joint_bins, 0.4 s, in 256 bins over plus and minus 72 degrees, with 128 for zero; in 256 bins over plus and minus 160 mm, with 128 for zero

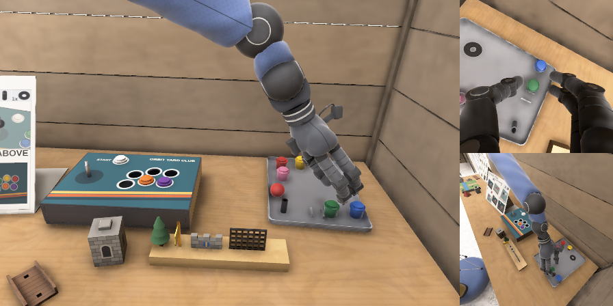R joints 88 36 114 100 36 -7 -20, 103 -1017 83, -36 -39 -85, -89 41 19, 49, tips 0 -36 176, 15 34 178, -15 36 179. Torso joints 796. Base. Camera -149 -472 443, 65 -60 -47, -67 -75 3

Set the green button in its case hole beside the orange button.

125 129 132 125 126 127 130 72 128 131 128 128 125 128 128 124 127 128 128 128 128
